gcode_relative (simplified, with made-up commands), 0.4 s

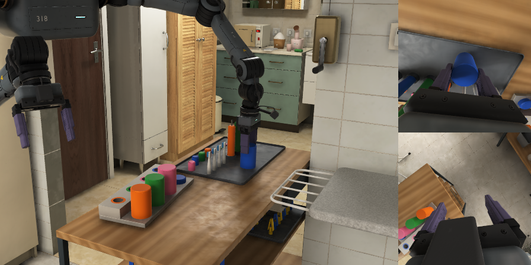R 507 -302 294, 44 -10 -89, -15 -99 3, 94. L 465 487 76, 0 0 -100, 27 -96 0, 57. Camera 1459 -793 619, -67 69 -29, 72 70 1

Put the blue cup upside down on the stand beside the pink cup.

T2 G91 G1 X3.4 Y-47.4 Z32.9 A0.0 B0.1 C1.3 S53.6
